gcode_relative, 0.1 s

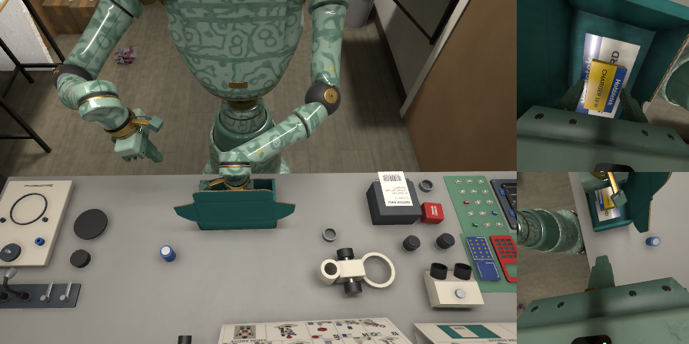R 459 -196 1017, -2 28 -96, 100 2 -1, 0. L 491 -2 819, 0 -1 -100, -100 -1 0, 65. Base. Camera 918 52 1683, -52 1 -85, 2 100 0

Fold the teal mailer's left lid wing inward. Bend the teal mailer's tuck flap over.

T1 G91 G1 X4.2 Y9.5 Z21.4 A0.0 B0.0 C0.0 S0.7
T2 G91 G1 X-3.7 Y0.4 Z23.3
